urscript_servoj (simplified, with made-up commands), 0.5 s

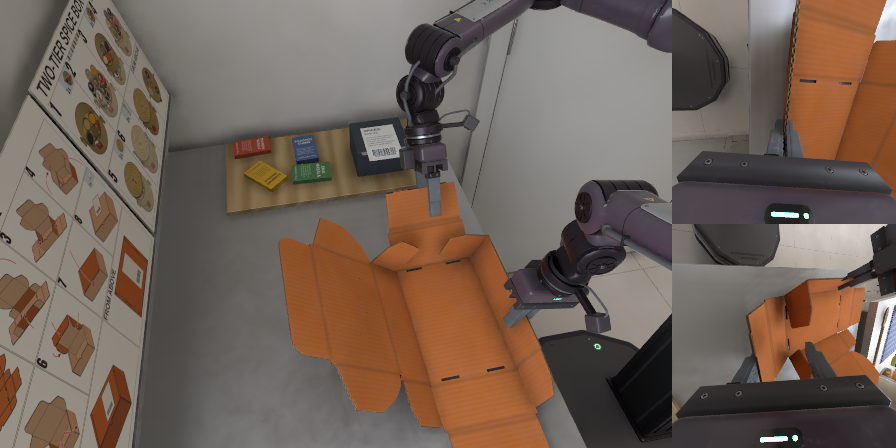R joints 92 62 -99 94 -64 28 127, 504 -226 975, 0 54 -84, 0 84 54, 60. L joints 104 11 -119 113 -61 -15 101, 419 3 911, 30 -4 -95, 95 3 30, 2. Torso joints 758. Base. Camera 748 373 1653, -7 -65 -75, -99 16 -5
right: servoj([1.6066, 1.0819, -1.7322, 1.6394, -1.1119, 0.4833, 2.2079])
right: rq_move(117)
left: servoj([1.8210, 0.1914, -2.0697, 1.9781, -1.0713, -0.2596, 1.7609])
left: rq_move(249)
set_torso([0.758])
set_base([0.000, 0.000, 0.0000])

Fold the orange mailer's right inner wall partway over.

right: servoj([1.7310, 0.9531, -1.7923, 1.6903, -1.2339, 0.3271, 2.3483])
left: servoj([1.8136, 0.0753, -2.1119, 1.9837, -1.1215, -0.3801, 1.8746])
left: rq_move(254)
set_torso([0.756])
set_base([0.000, 0.000, -0.0001])
